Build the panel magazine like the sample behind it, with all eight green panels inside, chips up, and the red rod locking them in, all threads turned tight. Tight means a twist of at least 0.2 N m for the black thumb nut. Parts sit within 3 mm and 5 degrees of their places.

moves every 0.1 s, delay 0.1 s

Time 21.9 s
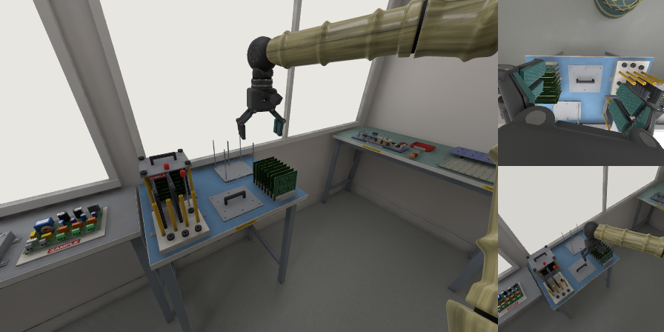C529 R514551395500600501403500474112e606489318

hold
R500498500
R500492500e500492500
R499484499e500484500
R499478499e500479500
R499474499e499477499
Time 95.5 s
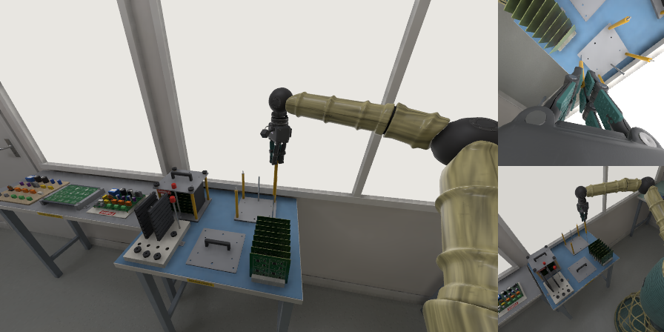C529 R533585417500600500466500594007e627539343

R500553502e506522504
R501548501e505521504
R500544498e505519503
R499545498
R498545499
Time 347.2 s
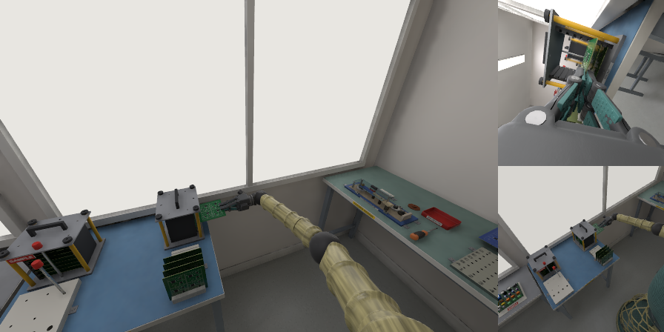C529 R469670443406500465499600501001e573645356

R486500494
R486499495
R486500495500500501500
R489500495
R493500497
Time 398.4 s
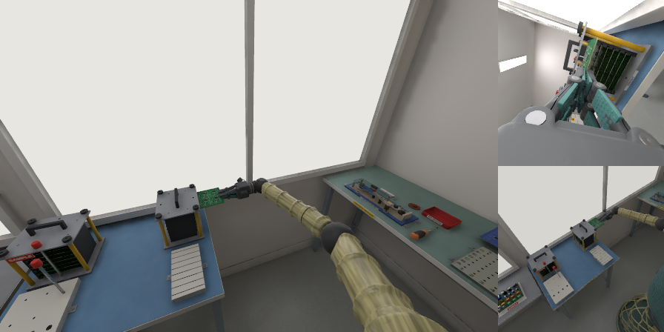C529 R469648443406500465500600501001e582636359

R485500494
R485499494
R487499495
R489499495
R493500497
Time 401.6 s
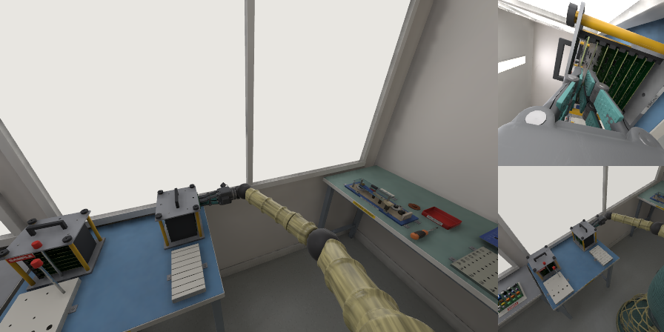C529 R444651434406499465499600501008e570643358

R485500494
R490500496
R494500498
hold
hold
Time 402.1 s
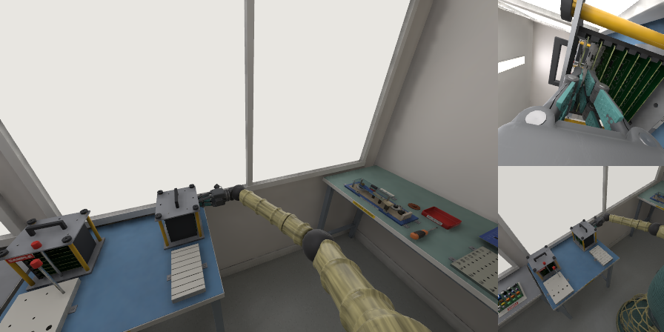C529 R437651431406499465499600501008e566643358

R506500502
R516499505
R528498510
R534494511502499499500
R524476502508495495500
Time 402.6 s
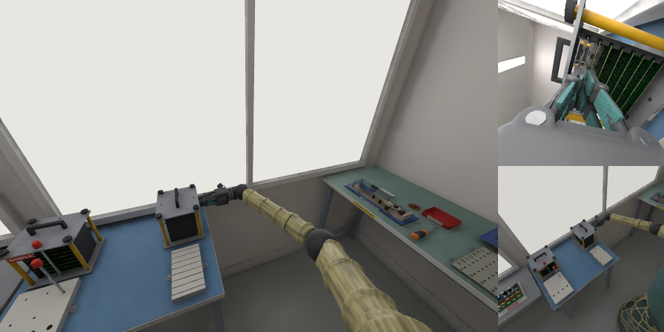C529 R443651433406499465499600501008e570643358

R507456490513490492532
R496443482517487489500
R493443480518487488500
R488444478521485487500
R480451474523483485500
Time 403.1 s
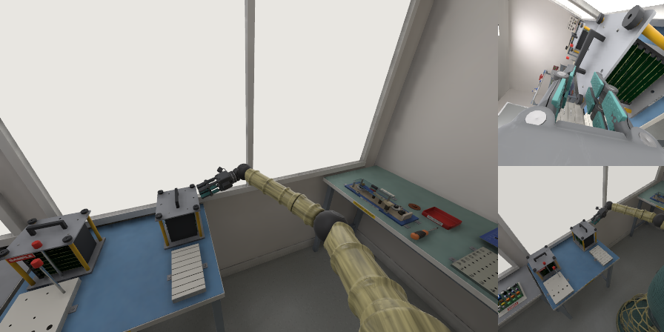C529 R448629429414522453512596525039e577623365

R467465470526481483500
R456482468528480482500
R449497468527480482500
R448506470526482483500
R448509470526482484500e441465499
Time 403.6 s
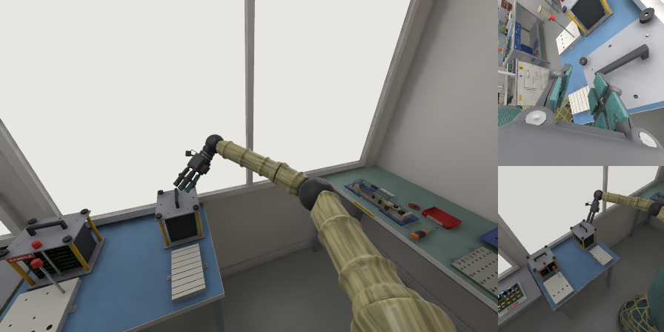C529 R430615414446568451521568570040e558595373

R447509470526482484500
R447509470526482484500
R447508470526482484500
R451508472524483485500
R458507477521486487500
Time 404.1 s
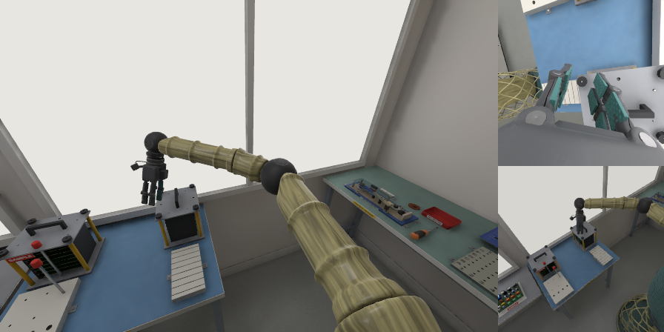C529 R402620398484596478506523597040e524576369

R472507484515491491500
R485506491508495496500
R496504498503498499500
hold
hold
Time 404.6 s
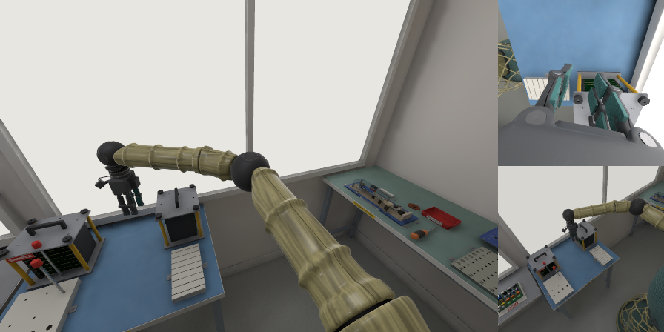C529 R389623391500600500492500600040e505568362

hold
hold
hold
hold
R500500500
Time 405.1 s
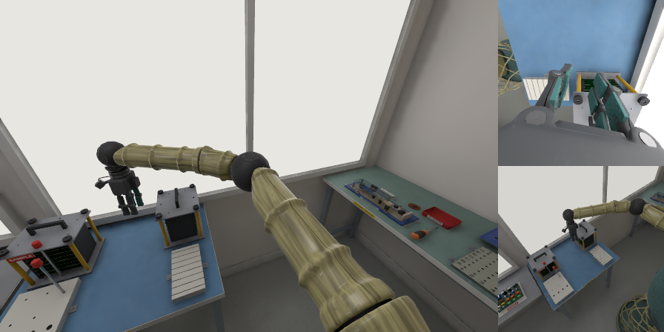C529 R389623391500600500492500600040e505568362

hold
hold
B500500504
B501500516
B502500533
R497500498 B502500549
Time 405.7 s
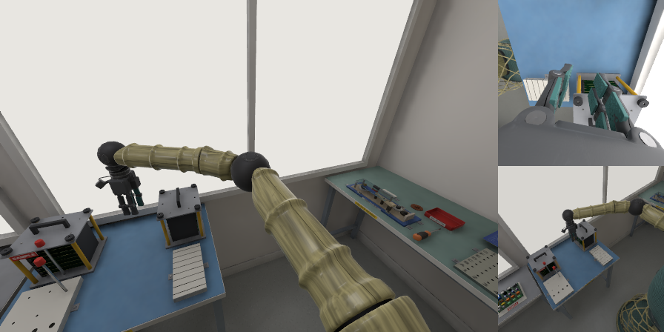C529 R389623391500600500492500600040e505568362

R496501498 B503500561
B503500566
R499499499 B503500566
B503500561
B503500551
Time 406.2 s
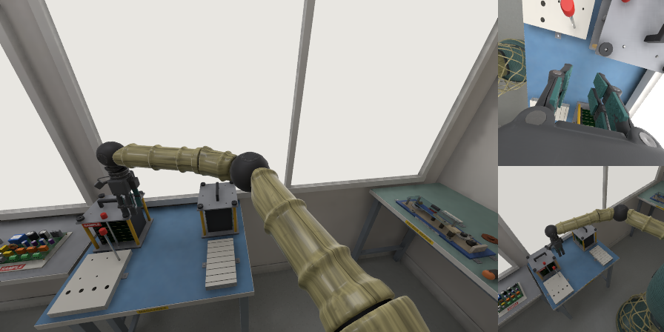C529 R388624391500600500492500600040e505568362

R502500501 B503500536
B502500518
hold
R503499501
hold
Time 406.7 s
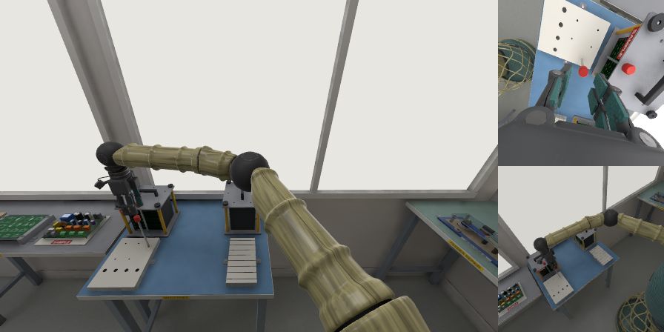C529 R388624391500600500492500600040e505568362

hold
hold
hold
R501499500
hold
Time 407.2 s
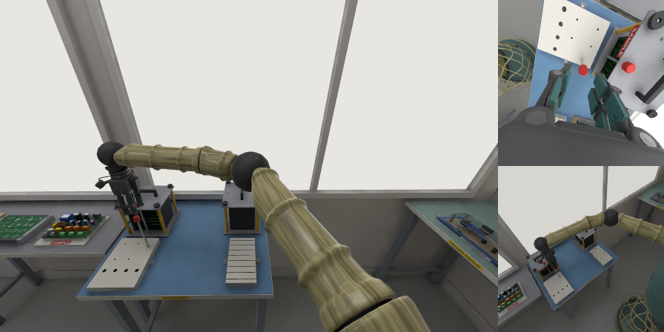C529 R389624391500600500492500600040e505568362

hold
hold
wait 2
R498500498
hold
hold
